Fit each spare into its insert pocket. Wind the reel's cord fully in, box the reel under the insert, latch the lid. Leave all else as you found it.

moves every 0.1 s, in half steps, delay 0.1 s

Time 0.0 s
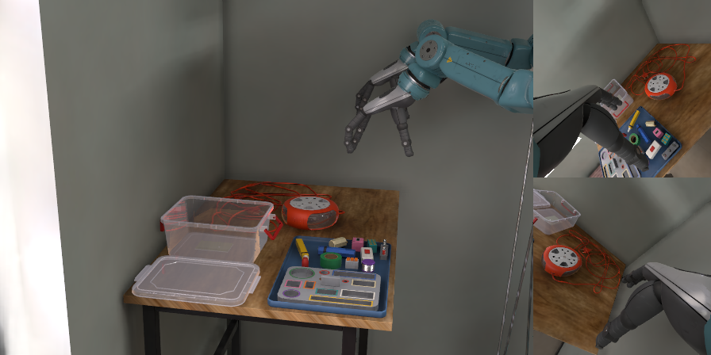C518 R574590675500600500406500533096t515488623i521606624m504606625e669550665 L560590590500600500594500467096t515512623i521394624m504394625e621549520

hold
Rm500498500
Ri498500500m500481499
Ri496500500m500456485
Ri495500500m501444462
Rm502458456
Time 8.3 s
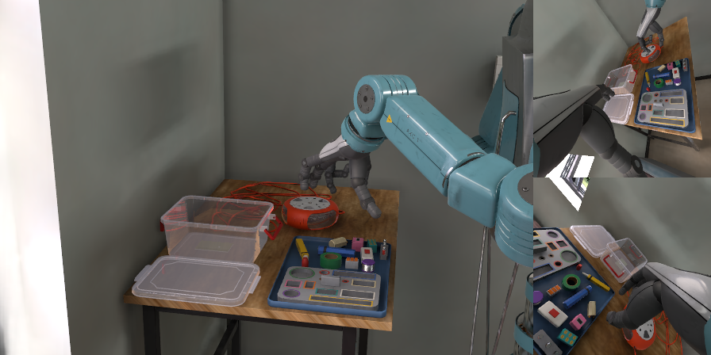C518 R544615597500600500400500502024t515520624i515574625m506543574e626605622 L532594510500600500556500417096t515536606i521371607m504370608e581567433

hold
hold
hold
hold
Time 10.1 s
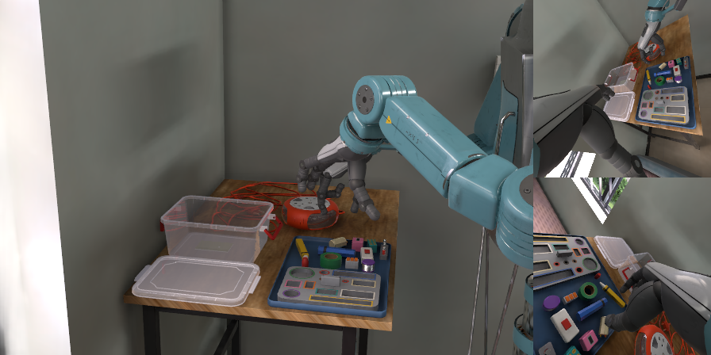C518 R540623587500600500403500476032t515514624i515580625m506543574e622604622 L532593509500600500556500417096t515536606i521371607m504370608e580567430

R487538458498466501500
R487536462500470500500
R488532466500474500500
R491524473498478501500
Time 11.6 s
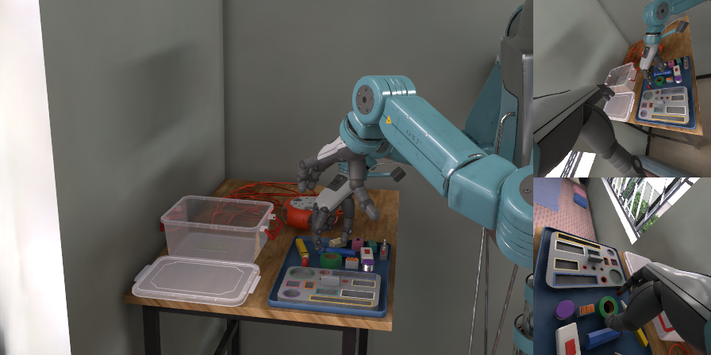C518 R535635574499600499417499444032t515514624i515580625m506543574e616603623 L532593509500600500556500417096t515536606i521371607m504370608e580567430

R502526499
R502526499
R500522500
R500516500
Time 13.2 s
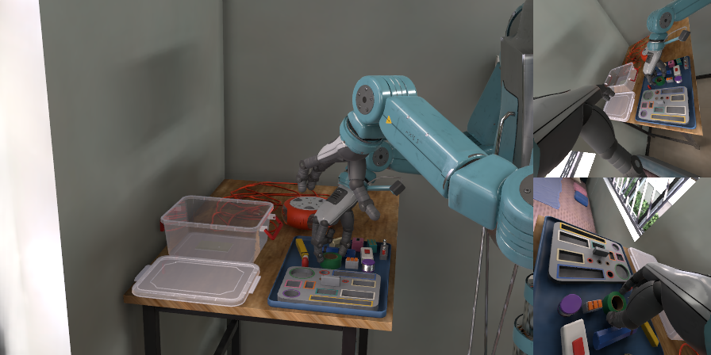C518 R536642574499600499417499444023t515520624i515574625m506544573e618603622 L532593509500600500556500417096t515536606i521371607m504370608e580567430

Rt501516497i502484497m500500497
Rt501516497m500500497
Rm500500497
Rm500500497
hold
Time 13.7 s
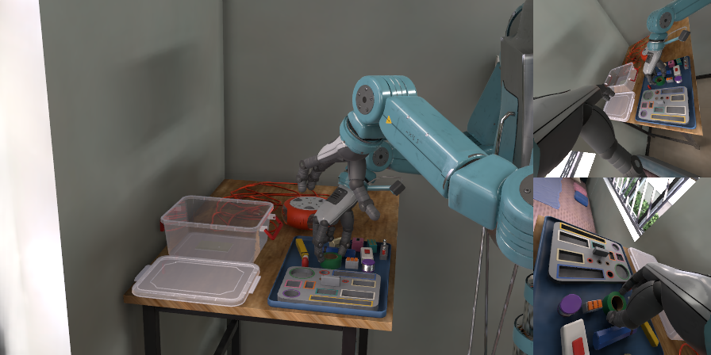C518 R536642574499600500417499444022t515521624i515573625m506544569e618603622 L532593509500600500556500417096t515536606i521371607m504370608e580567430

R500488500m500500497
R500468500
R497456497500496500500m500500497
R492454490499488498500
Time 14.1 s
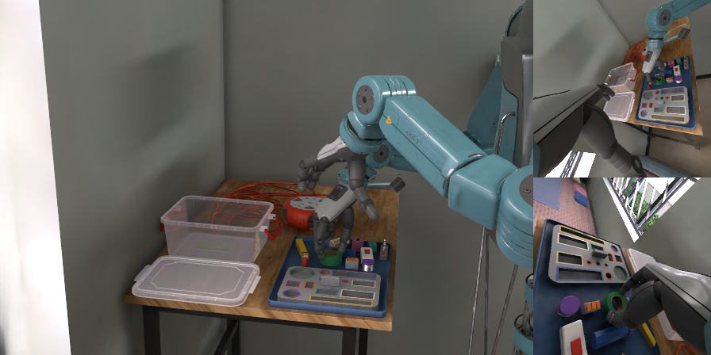C518 R536639574499600500417499444022t515521624i516573625m506544566e618603622 L532594509500600500556500417096t515536606i521371607m504370608e580567430

R485464485501478497500
R477482477504470498500m500501499
R476496473503466497500
R475500471503466497500e440470505
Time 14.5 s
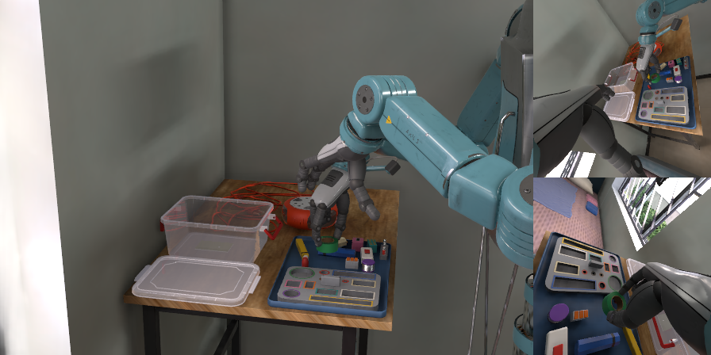C518 R533632571500600501426500433022t515521624i516573625m506544564e610600623 L532593509500600500556500417096t515536606i521371607m504370608e580567430

R476500473505466496500e438466506
R477500475506466498500
R476498473504464498500
R476498473503464497500
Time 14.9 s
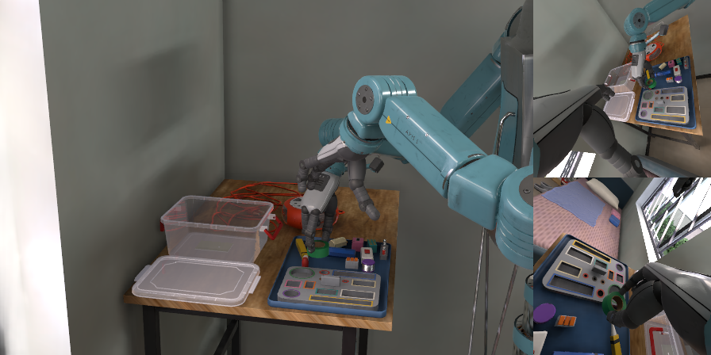C518 R527632566502600504445505417023t515521624i516573625m506545563e597594623 L532594509500600500556500417096t515536606i521371607m504370608e580568430

R476500473503464497500
R476500473503464497500
R479506476504470498500
R483518481504476498500
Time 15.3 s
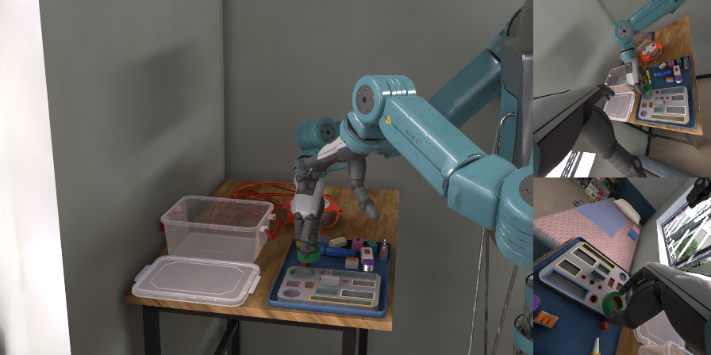C518 R522632560503600507469508405023t515521624i516573625m506545563e586587617 L532593509500600500556500417096t515536606i521371607m504370608e580567430

R490526487502484499500
R496524495
R498516501
R500508500
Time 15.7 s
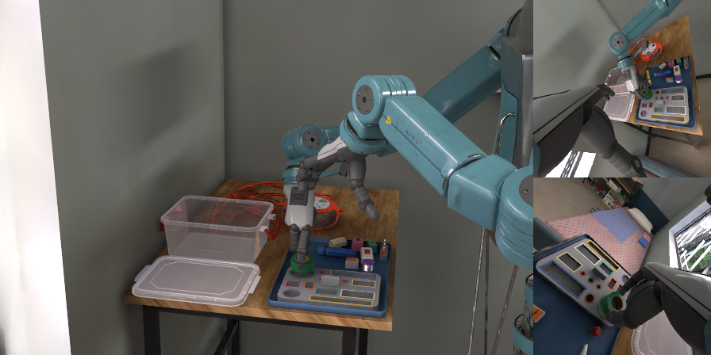C518 R520637557502600509481509402023t515521624i516573625m506545563e582584611 L532594509500600500556500417096t515536606i521371607m504370608e580567430

hold
hold
R500500500
hold
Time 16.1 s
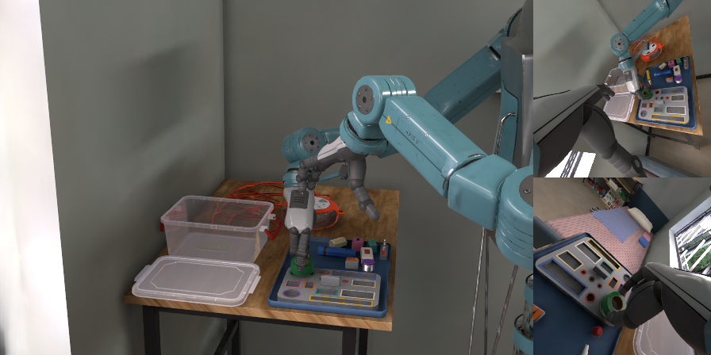C518 R520638557502600509481509402023t515521624i516573625m506545563e582584611 L532593509500600500556500417096t515536606i521371607m504370608e580567430

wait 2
R500502500
hold
R500504500501500497500
R500506500
R500506500
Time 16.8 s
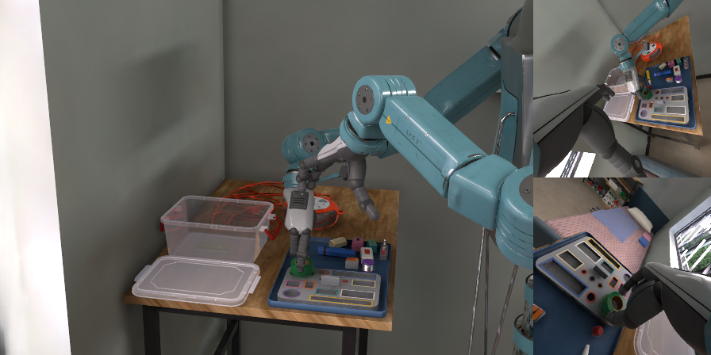C518 R520638557503600509481510402023t515521624i516573625m506545563e582584610 L532593509500600500556500417096t515536606i521371607m504370608e580567430

R500504500
R499502498
R500502496
R500502496498500501500
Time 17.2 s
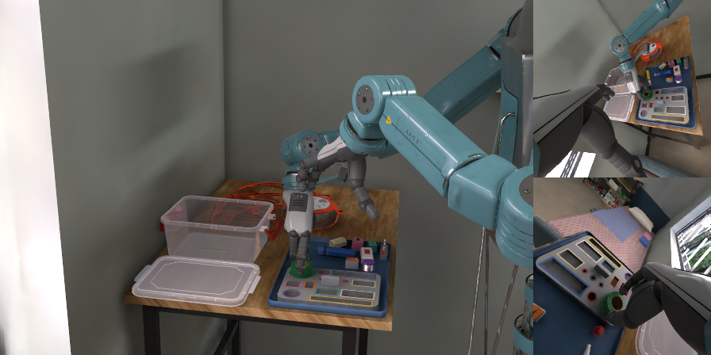C518 R520639557503599509481510402023t515521624i516573625m506545563e582583610 L532593509500600500556500417096t515536606i521371607m504370608e580567430

R499502498496500502500
R501504502492500501500
R502506504486500503500
R500508506486502503500
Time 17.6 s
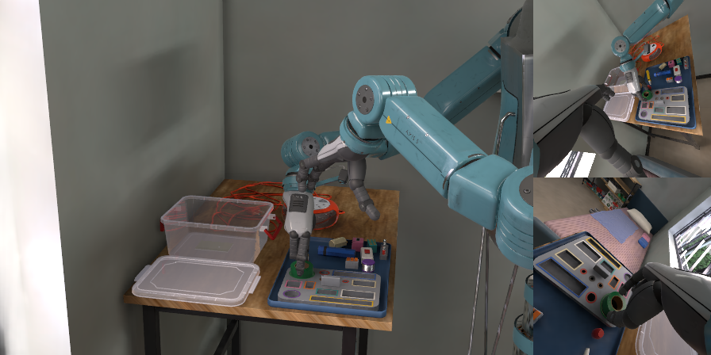C518 R520640557503600506481507402023t515521624i516573625m506545563e583584610 L532593509500600500556500417096t515536606i521371607m504370608e580567430

R500508506488500503500
R500506504
hold
hold
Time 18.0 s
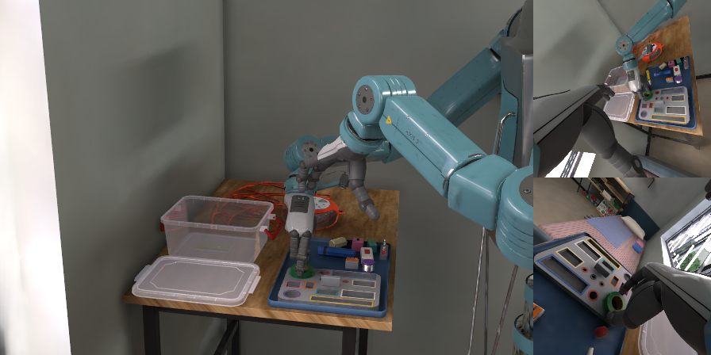C518 R520641557501600498481498402023t515521624i516573625m506545563e585586612 L532593509500600500556500417096t515536606i521371607m504370608e580567430

hold
R500502500
R500504500
R500504500
hold
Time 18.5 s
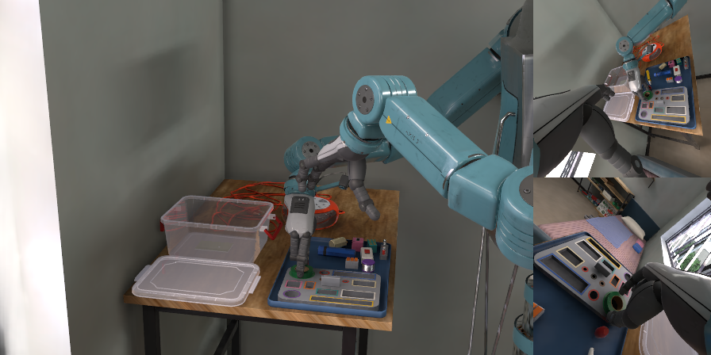C518 R520642557500600498481499402023t515521624i516573625m506545563e585586612 L532593509500600500556500417096t515536606i521371607m504370608e580567430

hold
R501500502t501508499i501492499
Rt500499500i500499500
R500500500i500501500
Rt500498500i500501500
Rt500498500i500502500
R500496500t500497500i500502500
R500478500t500494500i500506500m500499504
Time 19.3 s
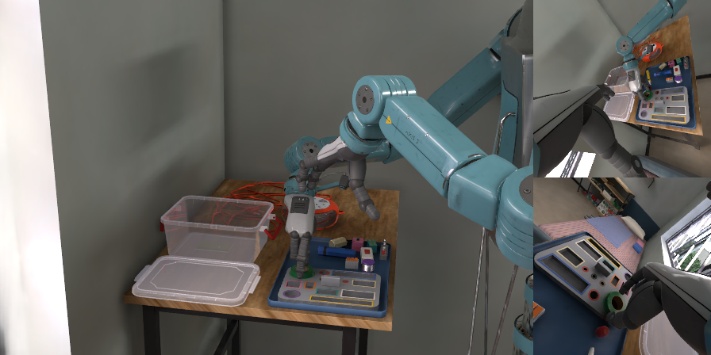C518 R520642557501600499481499402026t515519625i516575626m506545563e585586612 L532593509500600500556500417096t515536606i521371607m504370608e580567430

R502462504t500496500i500504500m500500506
R510460520500490500500m500500506
R520468537500478500500m500500506
R526482552499468498500m500499505
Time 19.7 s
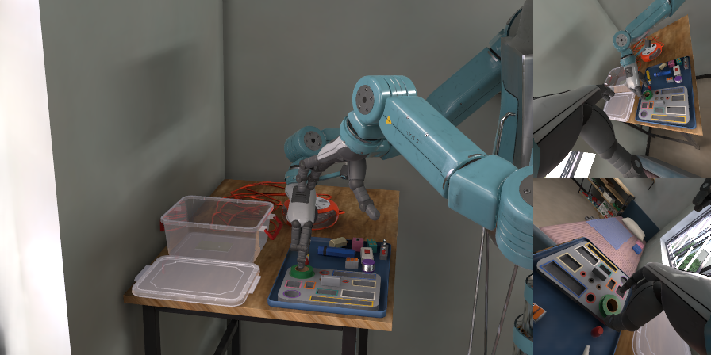C518 R521635559500600499484499401033t515514625i515580626m506544568e585586615 L532593509500600500556500417096t515536606i521371607m504370608e580567430

R530492561499464498500
R533498564498462501500m500500502
R532498562498462501500t501503500i500497500
R534498562499462498500t501509500i500492500
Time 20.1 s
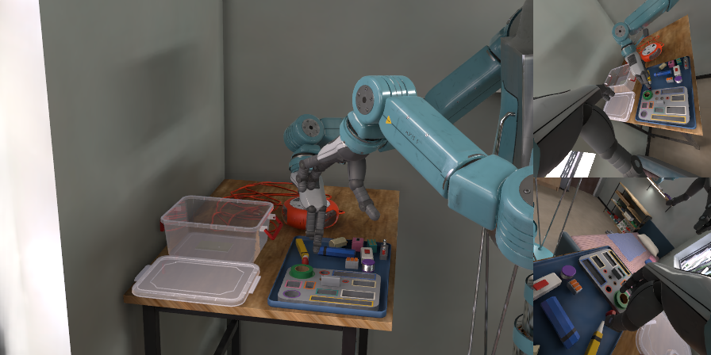C518 R527633571500600498508498400033t515514625i515580626m506543573e586585623 L532594509500600500556500417096t515536606i521371607m504370608e580567430

R533498564501462497500t501501500i500497500
R533502564500462500500t500506499i500495499m500500499
R532508562500462500500t500501500i500497500m500500501
R531514559500464500500t500504500i500495500
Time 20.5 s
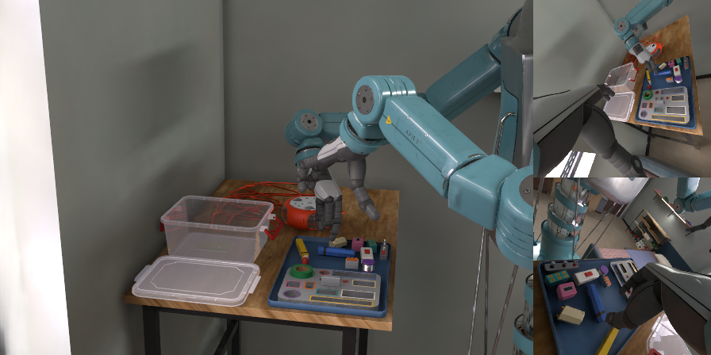C518 R534633584501600498536498407026t516518624i515575625m506544574e588584630 L532594509500600500556500417096t515536606i521371607m504370608e580567430

R526516552500470500500t500503500m500500501
R520512539501478497500t500504500i500496500
R514508524501484497500t500502500
R507504512t500508498i501491498m500500498
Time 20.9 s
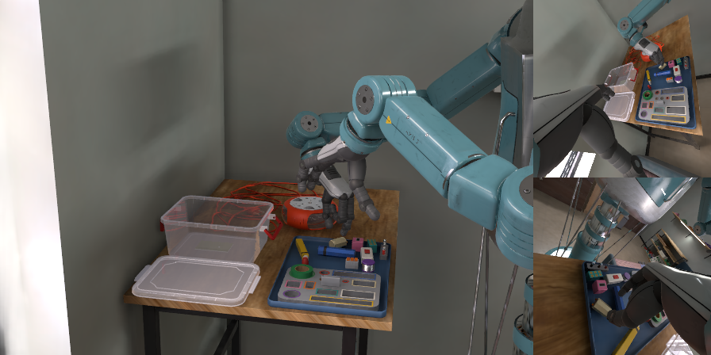C518 R540635595501600498555497417019t516523624i516570625m506543574e589583635 L532593509500600500556500417096t515536606i521371607m504370608e580567430

Rt499500500i499499500m499500500
Rt500505499i500495499m500500499
Rt499498501i499504501m500500501
hold
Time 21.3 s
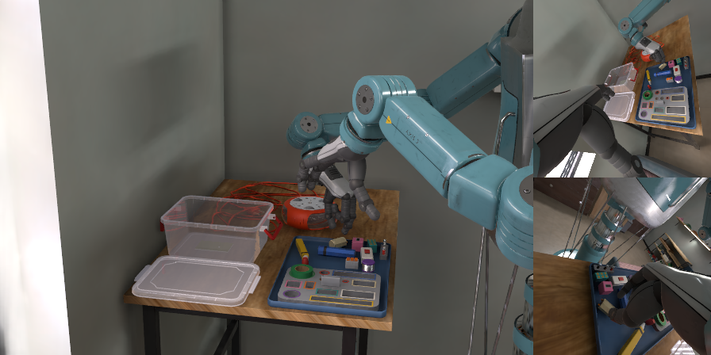C518 R541636597502600498558497419012t515527624i516565625m506543573e589582635 L532593509500600500556500417096t515536606i521371607m504370608e580567430

Rt500498501
Ri500501500
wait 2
R500512500501502502500
R500524500
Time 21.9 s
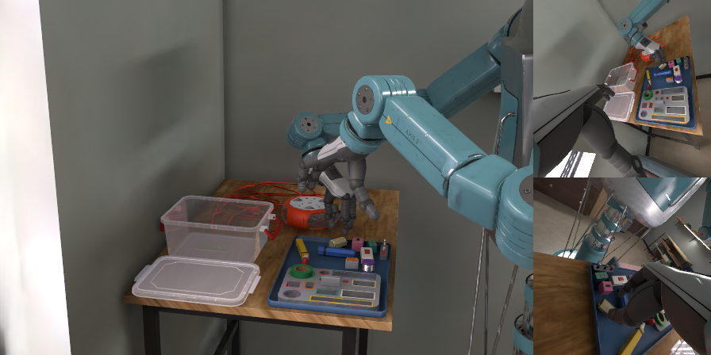C518 R541636596502600498558497419015t515525625i515568625m506543574e589582635 L532593509500600500556500417096t515536606i521371607m504370608e580567430

R500528500500502500500
R500526500
R500524500
R500520500
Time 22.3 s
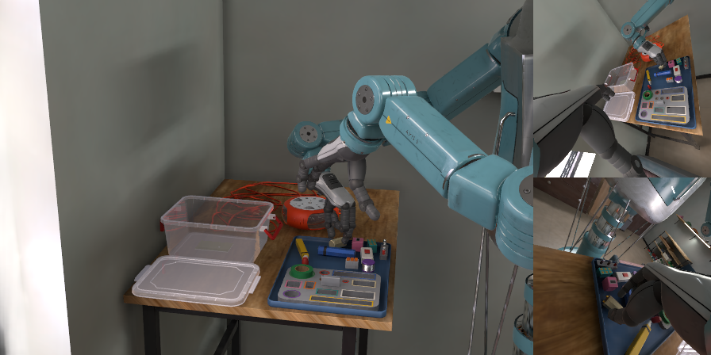C518 R541642596501600498557498418015t515525625i515568625m506543574e590583634 L532594509500600500556500417096t515536606i521371607m504370608e580567430

R500510500
R500504500
hold
Rt500506500i500495500
hold
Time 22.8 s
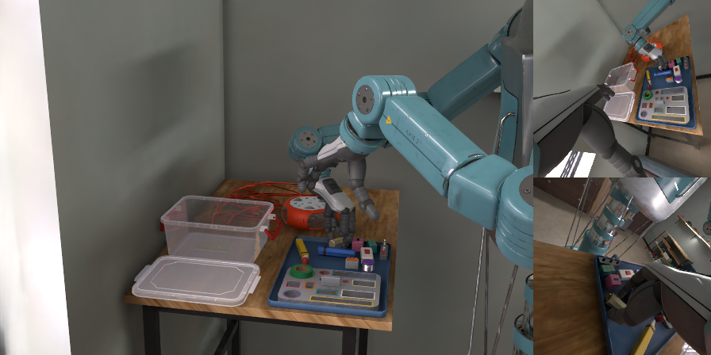C518 R541644596501600498557498418015t515525625i515568625m506543574e589584633 L532593509500600500556500417096t515536606i521371607m504370608e580567430

Rt500506500
Rt500506500i500495500
Rt500502499i500499499
Rt500507498i501493498m500500499
Rt501512496i502488496m500500497
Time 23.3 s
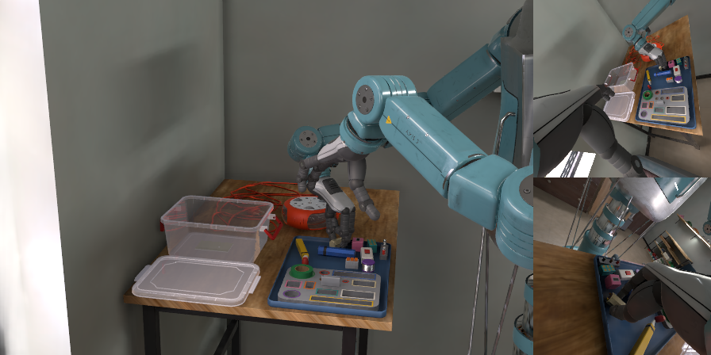C518 R541644596501600498557498418007t515531625i515563626m506543574e590584633 L532593509500600500556500417096t515536606i521371607m504370608e580567430

Rt501516495i502485495
Rm500500497
Ri502485495m500500497
Rm500500497
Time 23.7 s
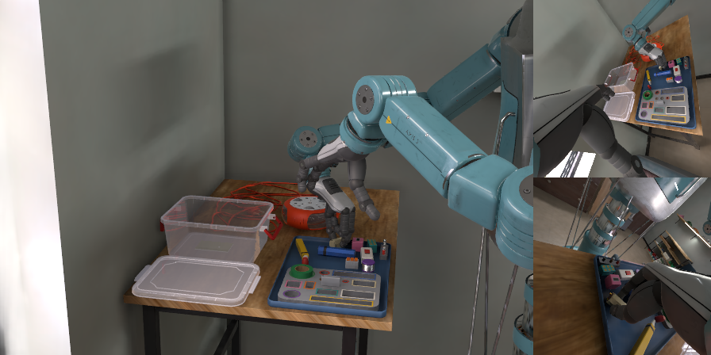C518 R541644596501600498557498418006t515532624i515562625m506544571e590584633 L532593509500600500556500417096t515536606i521371607m504370608e580567430

Rm500500497
hold
R500496500m500500497
R500478500
R501458497500502500500
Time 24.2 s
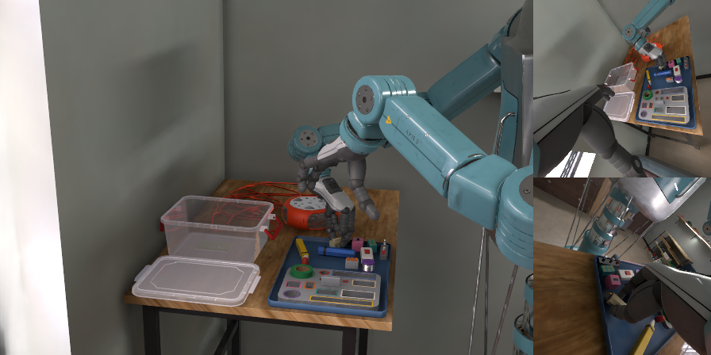C518 R541643596501600498557498418006t515532624i515562625m506544567e590584633 L532594509500600500556500417096t515536606i521371607m504370608e580567430

R502452484503508501500m500500497
R505458465504516500500
R509476442507526497500
R511492426507532497500m500501499
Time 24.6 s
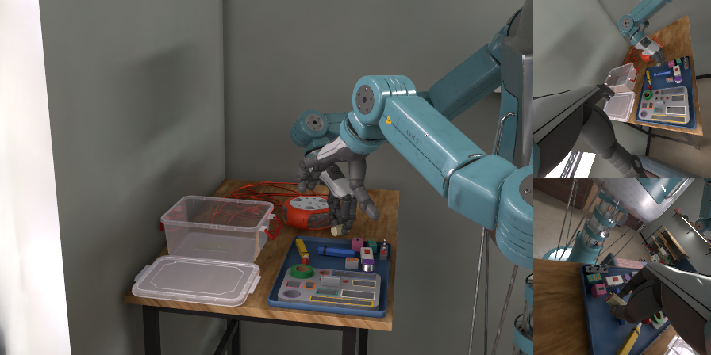C518 R542634592501600501550500413006t515532624i515562625m507544564e591584635 L532593509500600500556500417096t515536606i521371607m504370608e580567430

R512500419509536496500
R512500419509536496500
R512500419510536498500
R512500419508536499500
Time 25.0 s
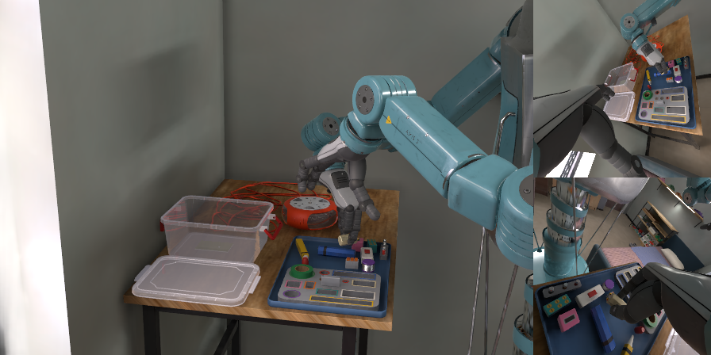C518 R544634575505600507526506404006t515532624i515562625m507545563e593588630 L532593509500600500556500417096t515536606i521371607m504370608e580567430

R512500419508536499500
R512500419510536498500
R513500421510536498500
R510502425508534499500
